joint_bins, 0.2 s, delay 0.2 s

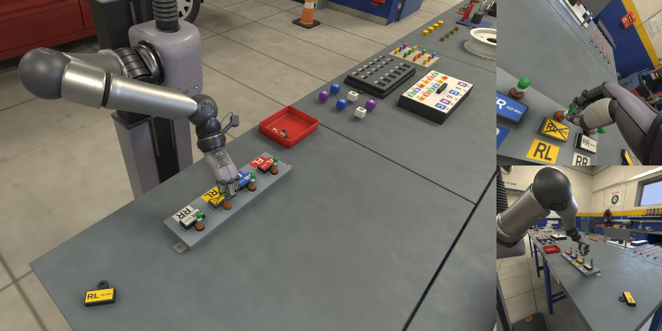R joints 139 53 39 132 66 64 -86, 452 -158 926, -1 1 -100, 97 -26 -1, 5, tips 13 28 104, 20 46 105, 5 46 105, -9 36 47. Torso joints 714. Base. Camera 852 -548 1524, -49 55 -68, 72 69 4

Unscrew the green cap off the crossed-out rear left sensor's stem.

128 129 128 128 128 128 128 0 128 125 128 129 130 129 128 128 128 128 128 128 128 128 128 128
